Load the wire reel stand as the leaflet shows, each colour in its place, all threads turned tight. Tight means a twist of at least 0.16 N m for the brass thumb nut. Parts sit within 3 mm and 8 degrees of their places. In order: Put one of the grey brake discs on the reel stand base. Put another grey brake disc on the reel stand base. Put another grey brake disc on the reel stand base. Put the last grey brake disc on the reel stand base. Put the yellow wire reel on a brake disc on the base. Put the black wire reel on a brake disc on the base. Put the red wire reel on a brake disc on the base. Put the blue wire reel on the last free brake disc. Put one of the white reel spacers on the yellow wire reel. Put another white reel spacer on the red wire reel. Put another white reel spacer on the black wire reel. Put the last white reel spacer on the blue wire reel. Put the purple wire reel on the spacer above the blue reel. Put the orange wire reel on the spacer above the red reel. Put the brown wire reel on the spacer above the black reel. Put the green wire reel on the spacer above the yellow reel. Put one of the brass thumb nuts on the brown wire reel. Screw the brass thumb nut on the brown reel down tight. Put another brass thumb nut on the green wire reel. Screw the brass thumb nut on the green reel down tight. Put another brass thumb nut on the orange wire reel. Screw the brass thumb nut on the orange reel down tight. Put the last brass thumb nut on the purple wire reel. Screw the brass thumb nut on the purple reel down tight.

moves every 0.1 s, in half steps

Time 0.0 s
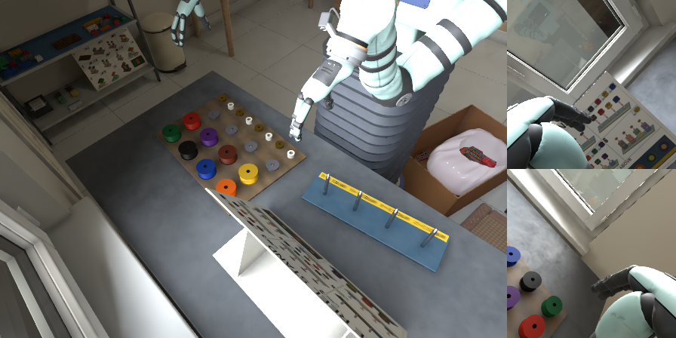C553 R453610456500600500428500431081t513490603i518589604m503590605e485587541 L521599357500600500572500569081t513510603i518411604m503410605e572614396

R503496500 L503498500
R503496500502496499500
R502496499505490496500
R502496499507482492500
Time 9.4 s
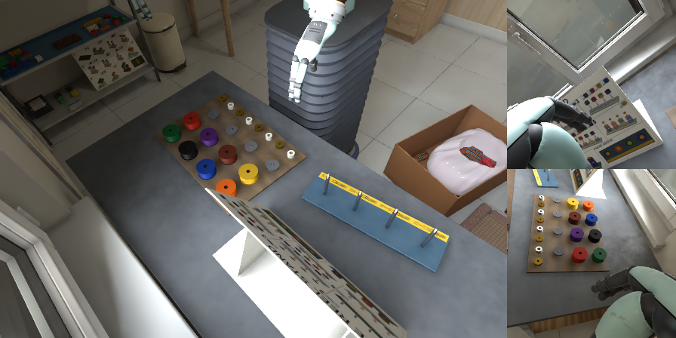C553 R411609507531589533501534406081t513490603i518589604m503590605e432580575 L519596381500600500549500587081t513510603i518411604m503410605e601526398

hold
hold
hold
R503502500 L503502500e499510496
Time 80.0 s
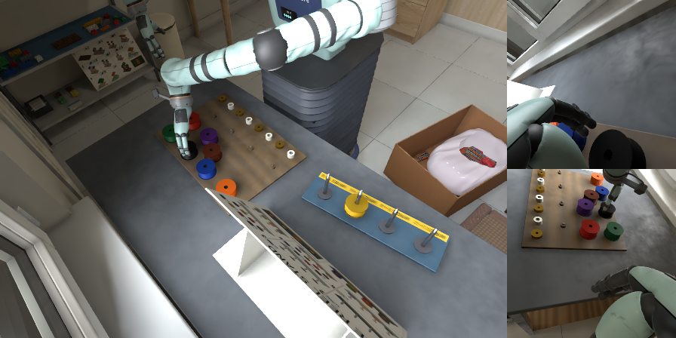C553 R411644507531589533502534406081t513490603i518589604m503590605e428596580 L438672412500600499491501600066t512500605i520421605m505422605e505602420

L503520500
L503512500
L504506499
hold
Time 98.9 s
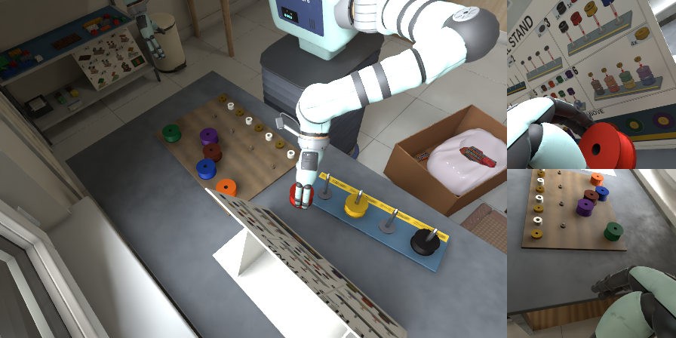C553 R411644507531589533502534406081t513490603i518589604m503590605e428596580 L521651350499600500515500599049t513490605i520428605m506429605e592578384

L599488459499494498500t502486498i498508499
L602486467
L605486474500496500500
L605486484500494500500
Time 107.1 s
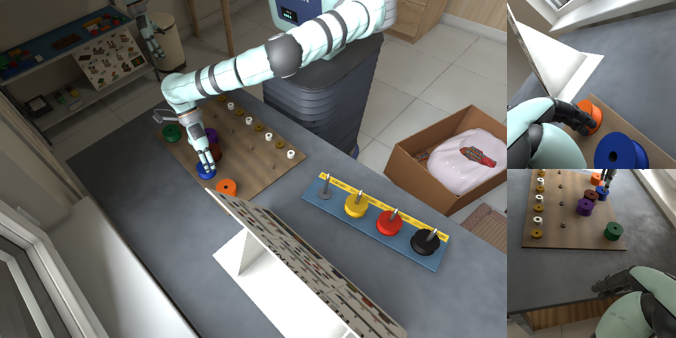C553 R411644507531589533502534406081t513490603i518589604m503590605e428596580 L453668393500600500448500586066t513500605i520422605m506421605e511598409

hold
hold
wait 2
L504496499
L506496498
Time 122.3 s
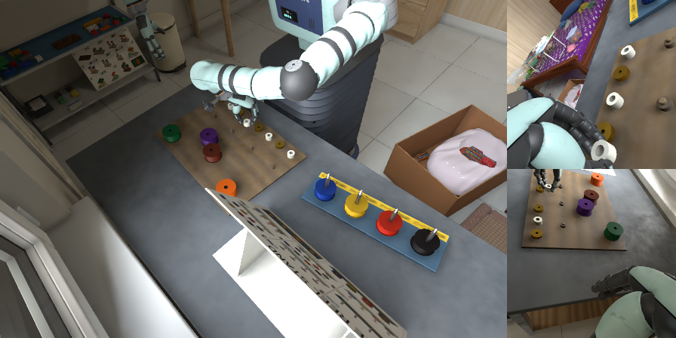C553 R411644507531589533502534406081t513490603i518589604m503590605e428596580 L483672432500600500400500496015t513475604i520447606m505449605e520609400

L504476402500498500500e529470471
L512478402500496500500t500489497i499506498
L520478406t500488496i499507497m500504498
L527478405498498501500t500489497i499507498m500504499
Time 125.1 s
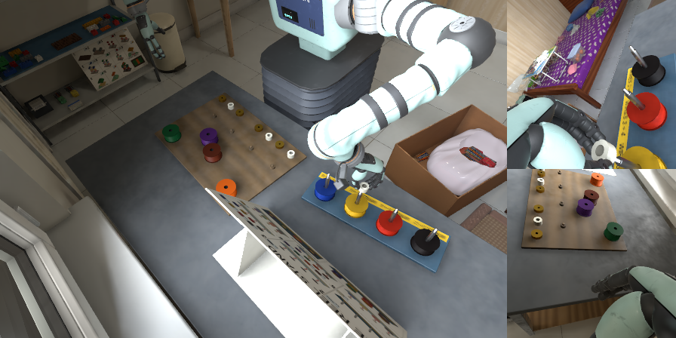C553 R411644507531589533502534406081t513490603i518589604m503590605e428596580 L555654356500600500401500483014t513475604i521447605m506449605e592581383

L498508501
L498514501
L501518502
L501516502
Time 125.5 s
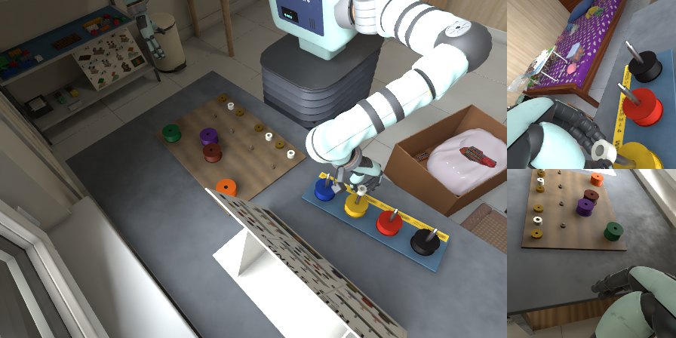C553 R411644507531589533502534406081t513490603i518589604m503590605e428596580 L554657356500600500401500483014t513475604i521447605m506449605e590583382

L501510502
L501504502
hold
hold
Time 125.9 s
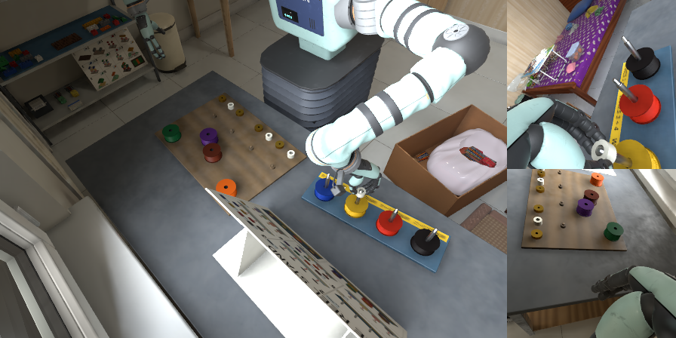C553 R411644507531589533502534406081t513490603i518589604m503590605e428596580 L554659356500600500401500483014t513475604i521447605m506449605e590584382

L503512500
L503526500
L501536502
L501538502
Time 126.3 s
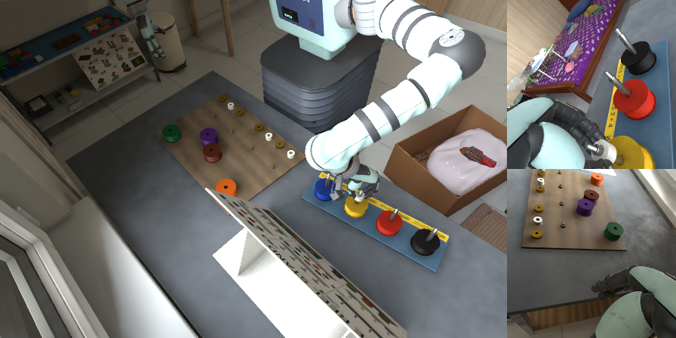C553 R411644507531589533502534406081t513490603i518589604m503590605e428596580 L554665356500600500401500483014t513475604i521447605m506449605e589587381

L501528502
L501514502t502493498i499505498
L501504502t501498500i500502500m500501500
Lt500501500i500499500m500499500
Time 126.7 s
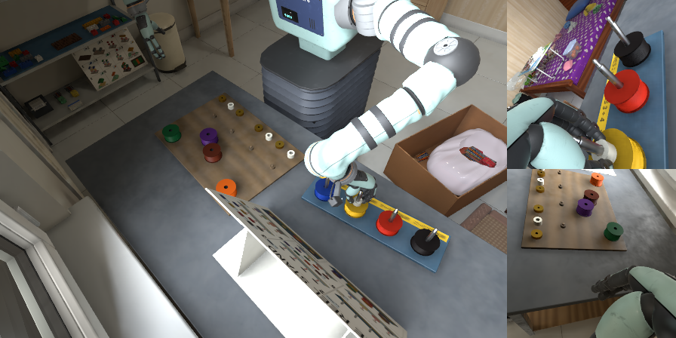C553 R411644507531589533502534406081t513490603i518589604m503590605e428596580 L554669356500600500401500483015t513475604i521447605m506449605e588589381

Lt499501500i500499500m500498500
Lt499502500i500498500m500498500
Lt500502500i500497500m500497500
Lt500505500i500494500m500493500
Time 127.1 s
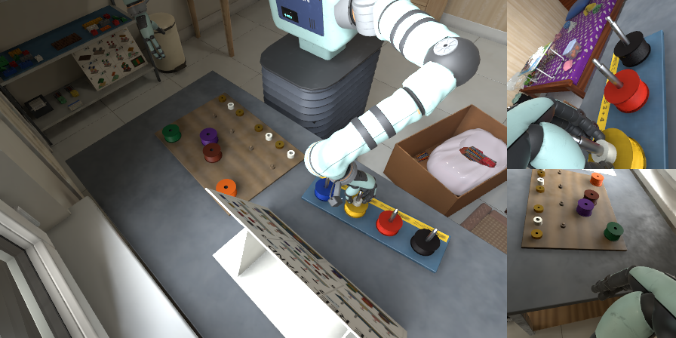C553 R411644507531589533502534406081t513490603i518589604m503590605e428596580 L554669356500600500401500483020t513478604i521444606m506446605e588589381

Lt500505500i499493500m500492500
Li499495500
hold
hold
Lt500501500
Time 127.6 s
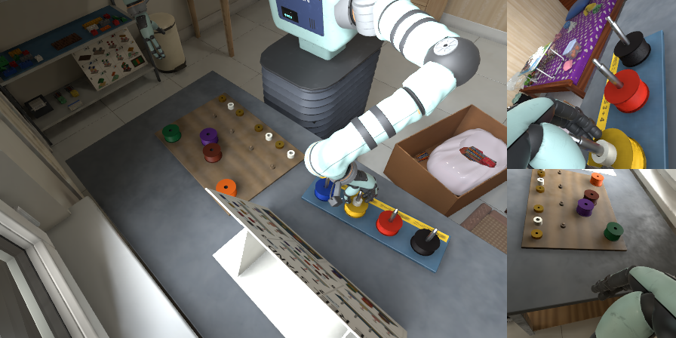C553 R411644507531589533502534406081t513490603i518589604m503590605e428596580 L554669356500600500401500483032t512483604i520438606m506438605e588589381

hold
hold
L503476500
L502452503
L497436520
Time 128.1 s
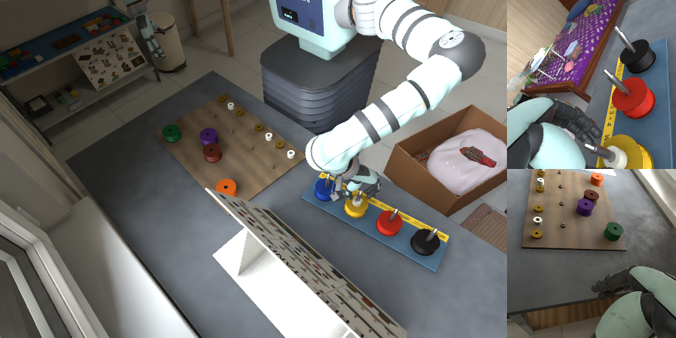C553 R411644507531589533502534406081t513490603i518589604m503590605e428596580 L554663357500600500401500483032t512483604i520438606m506438605e589587381

L491434539
L485462564500498500500
L478496584
L468512591
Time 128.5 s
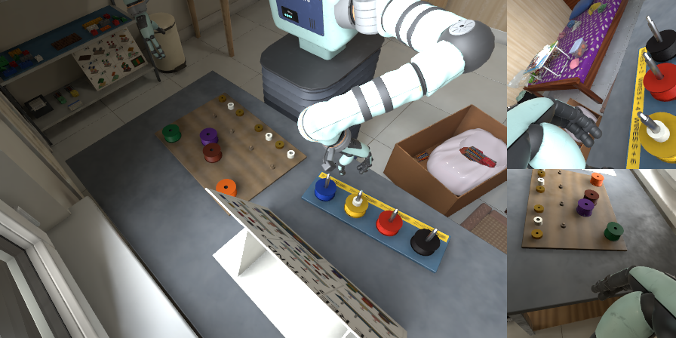C553 R411644507531589533502534406081t513490603i518589604m503590605e428596580 L550657372500600499402500482032t512483604i520438606m506438605e592583383

L461516591
L454516589
L446514585
L440512580
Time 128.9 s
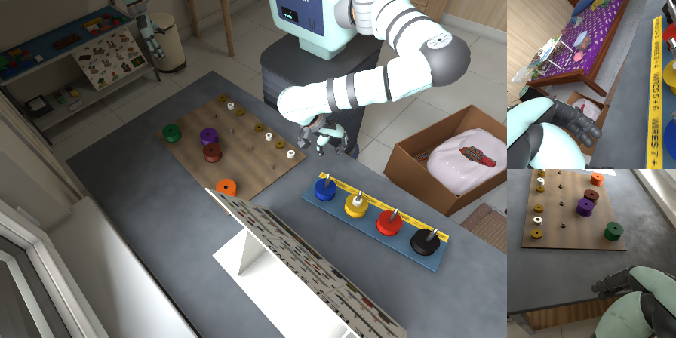C553 R411644507531589533502534406081t513490603i518589604m503590605e428596580 L539660391500600499402500482032t512483604i520438606m506438605e583587380

L437512576
L432512573
L428514571
L424514566
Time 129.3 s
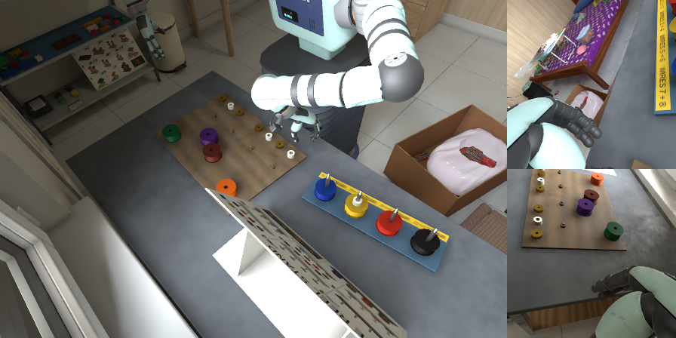C553 R411644507531589533502534406081t513490603i518589604m503590605e428596580 L524664406501600499402501482032t512483604i520438606m506438605e565595379

L423512564
L424512562
L424514559
L433516550
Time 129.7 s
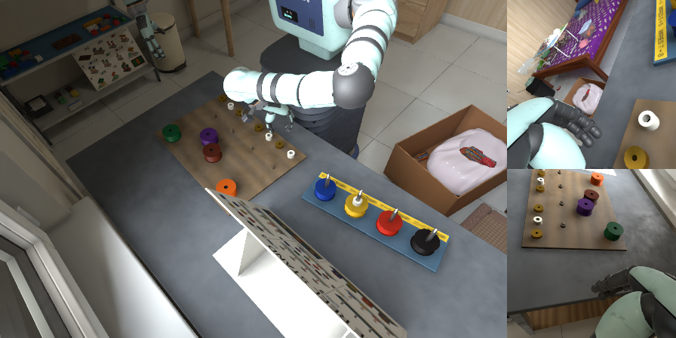C553 R411644507531589533502534406081t513490603i518589604m503590605e428596580 L507667419501600500402501482032t512483604i520438606m506438605e545602384

L449520538
L471522524
L487520512
L496510505
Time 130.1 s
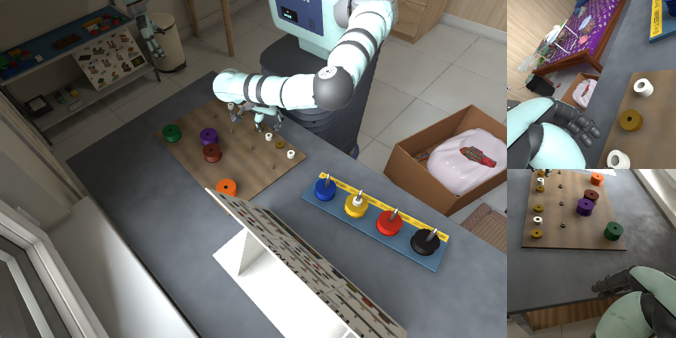C553 R411644507531589533502534406081t513490603i518589604m503590605e428596580 L500672424501600500402501482032t512483604i520438606m506438605e536606388

hold
hold
L503514500
L503528500
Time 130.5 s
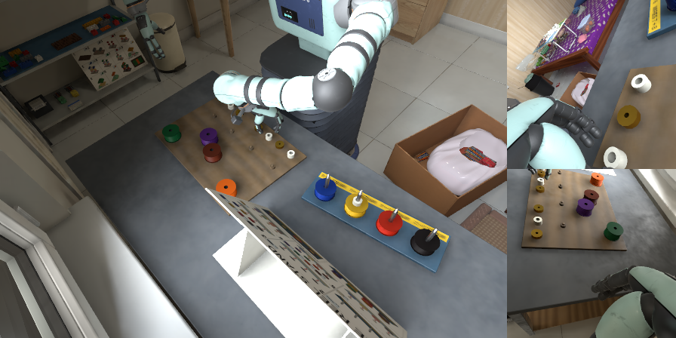C553 R411644507531589533502534406081t513490603i518589604m503590605e428596580 L500674424500600500402500482032t512483604i520438606m506438605e536608388

L503526500
L503520500
L503514500
L502506499
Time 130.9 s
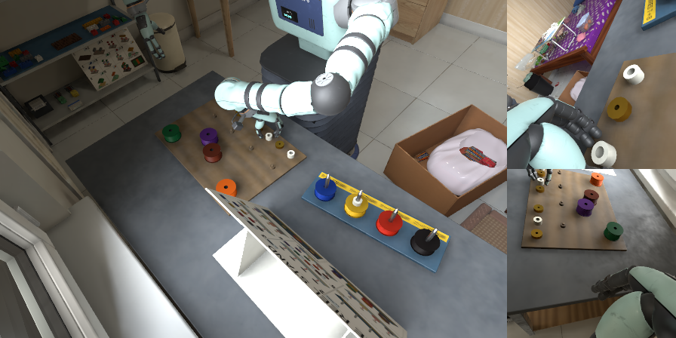C553 R411644507531589533502534406081t513490603i518589604m503590605e428596580 L500679424500600500402500482032t512483604i520438606m506438605e536611389

hold
L503498500
Lt500497500i500504500m500503500
L503498500t500492500i500506500m500508500
Li500506500
Lt500496500i500506500
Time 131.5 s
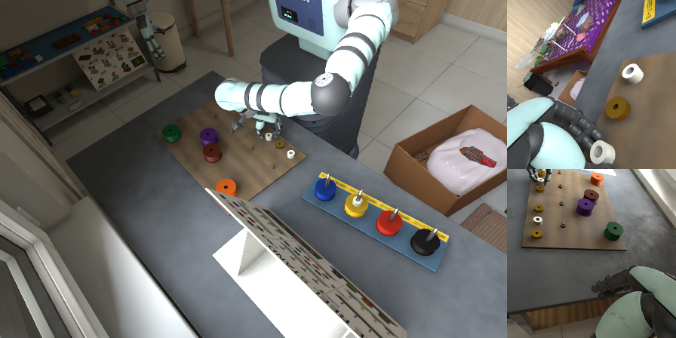C553 R411644507531589533502534406081t513490603i518589604m503590605e428596580 L500679424500600500402500482021t512477604i520443606m506444605e536611389

Lt500496500i500506500m500504500
Lt500501500i500501500m500501500
Lt501495499i500502499m500502499
Lt501490497i499504498m499504498
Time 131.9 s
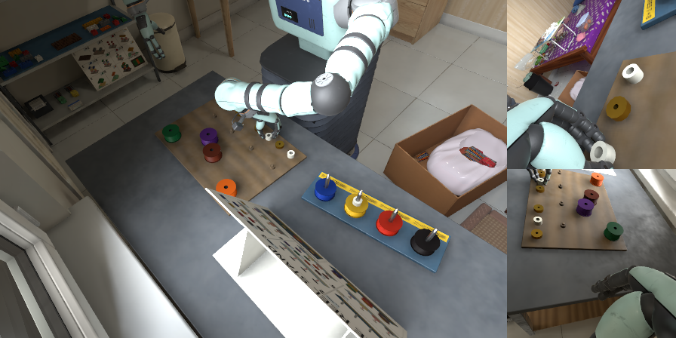C553 R411644507531589533502534406081t513490603i518589604m503590605e428596580 L500679424500600500402500482018t512476605i520446606m506446605e536611389

Lt502487496i499506498m499505498
Lt501488496
L503498500t501488497i499507498m500506498
hold
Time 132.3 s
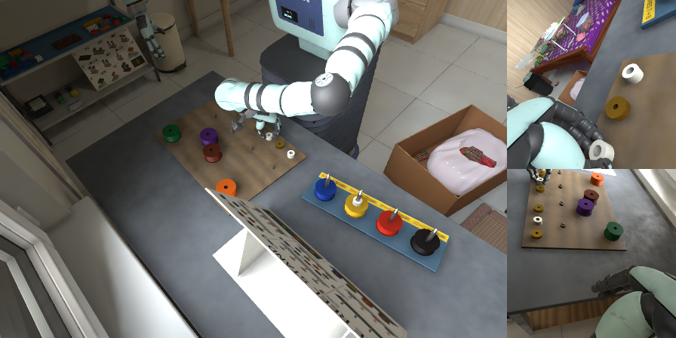C553 R411644507531589533502534406081t513490603i518589604m503590605e428596580 L500679424500600500402500482014t513474604i520446605m505447605e536611389

hold
L502478489
L501460474t501493498i499505499m500504499
L503462443
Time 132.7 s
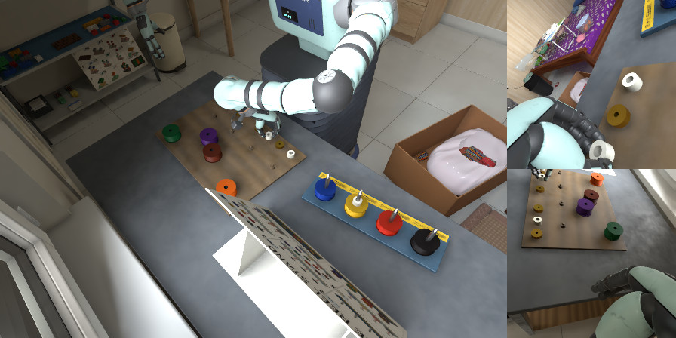C553 R411644507531589533502534406081t513490603i518589604m503590605e428596580 L500675421500600500402500482014t513474604i520446605m505447605e537608388

L506470414
L509474401t500491497m500504498
L515478399t501490497i499506498m500505498
L523478401t501488497
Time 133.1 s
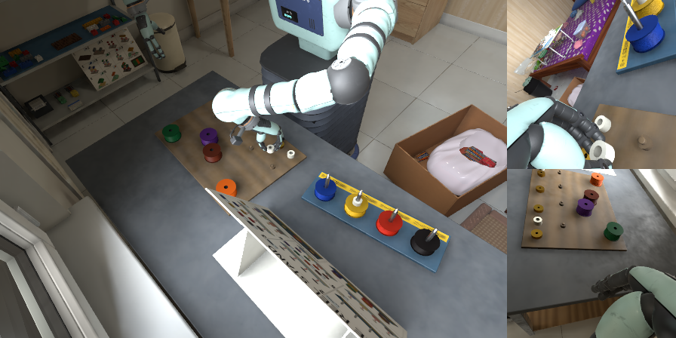C553 R411644507531589533502534406081t513490603i518589604m503590605e428596580 L502670400500600501402500482014t512474604i520447605m505448605e543598384

L533478403i499507498
L541478407t501488496
L546478408
L554478412
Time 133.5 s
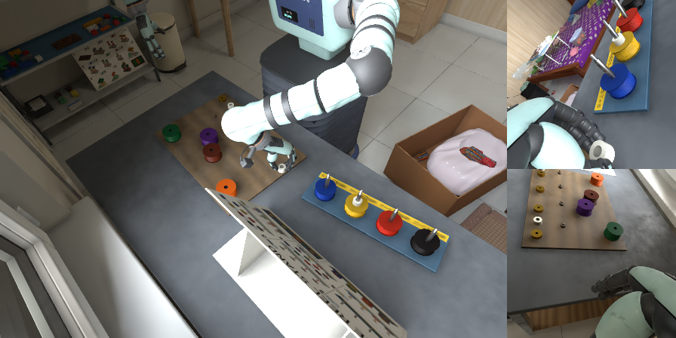C553 R411644507531589533502534406081t513490603i518589604m503590605e428596580 L509665379500600501402500482014t512474604i520447605m505448605e551592382

L561478417
L568478424
L575476430
L581476438
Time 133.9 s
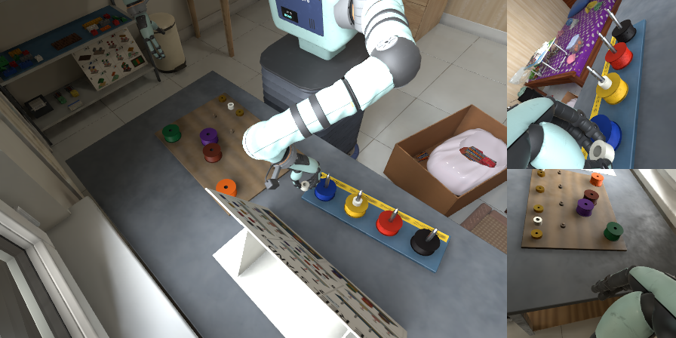C553 R411644507531589533502534406081t513490603i518589604m503590605e428596580 L524661362500600500402500482014t512474604i520447605m505448605e563586380

L584478445
L589476452
L592476456
L594474462
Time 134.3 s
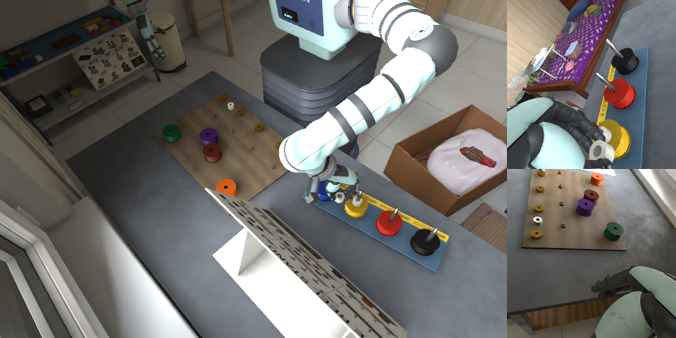C553 R411644507531589533502534406081t513490603i518589604m503590605e428596580 L543656350499600500402500482014t512474604i520447605m505448605e577582381

L596474471
L598474477
L596478481
L578490487
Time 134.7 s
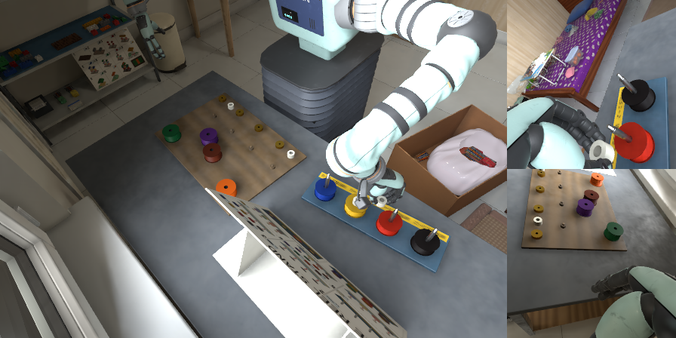C553 R411644507531589533502534406081t513490603i518589604m503590605e428596580 L564651344499600500402499482014t512474604i520447605m505448605e593578384

L557504493
L532512496t501491498i499506498
L512512499t501493498i499505498m500504498
L503506500
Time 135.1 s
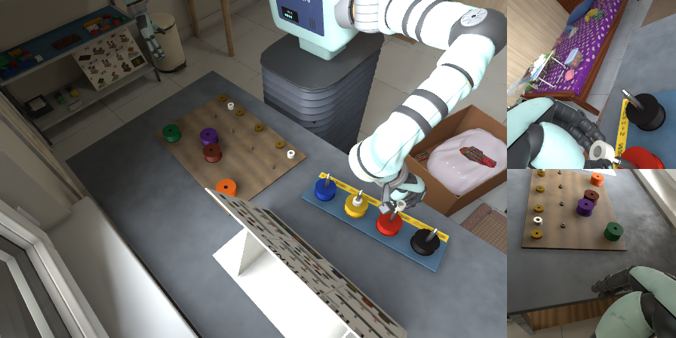C553 R411644507531589533502534406081t513490603i518589604m503590605e428596580 L572653342500600500402500482014t512474604i520447605m505448605e597579385

hold
Li499504499m500503499
hold
L500498503
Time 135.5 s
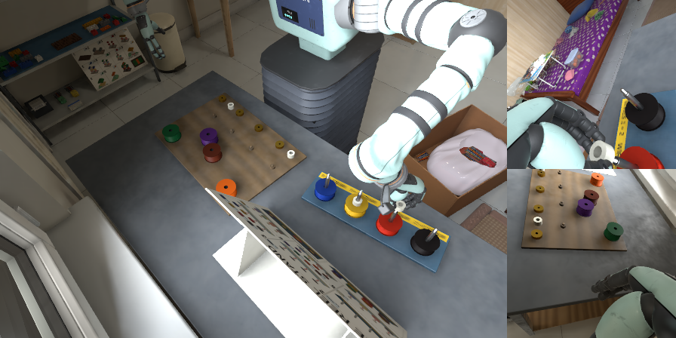C553 R411644507531589533502534406081t513490603i518589604m503590605e428596580 L572654342500600500402500482015t512475604i520447605m505448605e597579385

L501502504
L501508504
L500512503
L501516502
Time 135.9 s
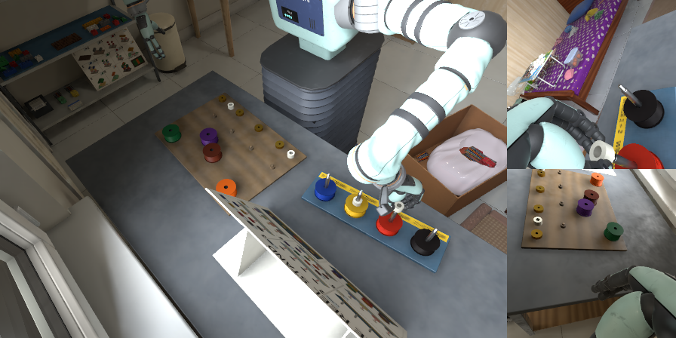C553 R411644507531589533502534406081t513490603i518589604m503590605e428596580 L572656343500600500402500482015t512475604i520447605m505448605e597580385

L501516502
L501512502
hold
L501500502
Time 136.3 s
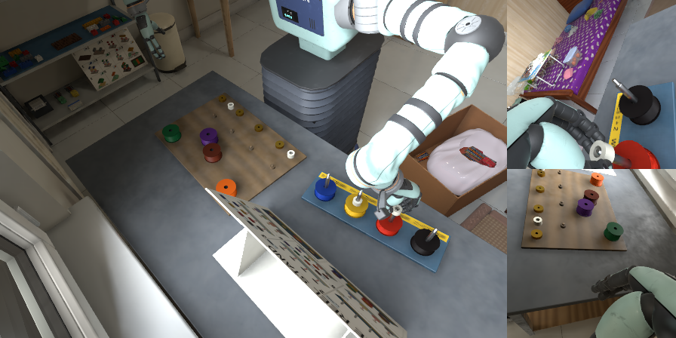C553 R411644507531589533502534406081t513490603i518589604m503590605e428596580 L572659343500600500402500482015t512475604i520447605m505448605e596581384

hold
hold
L501510502
L501524502
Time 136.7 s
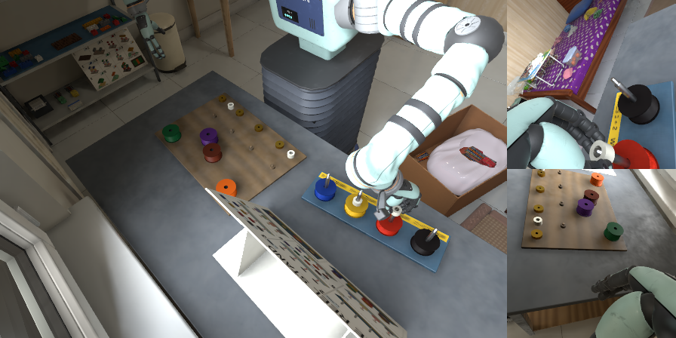C553 R411644507531589533502534406081t513490603i518589604m503590605e428596580 L572661343500600500402500482015t512475604i520447605m505448605e595582384

L501534502
L501538502
L501528502t501490497i499506498m500504498
L501514502t501492498i499505499m500504499
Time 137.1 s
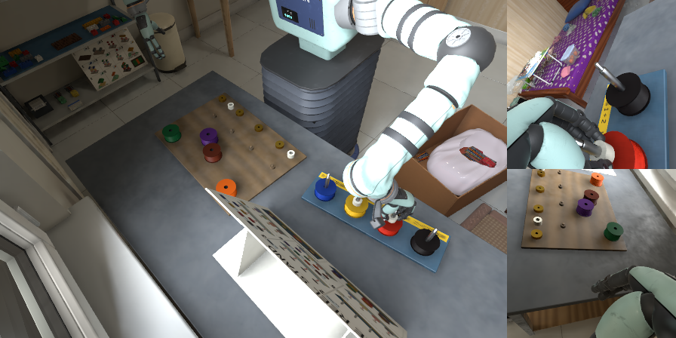C553 R411644507531589533502534406081t513490603i518589604m503590605e428596580 L572668342500600500402500482015t512475604i520447605m505448605e593586383

L502504503t500497500i500501500m500501500
Lt500501500i500499500m500499500
L501498502t500501500i500498500m500498500
Lt500502500i500498500m500498500
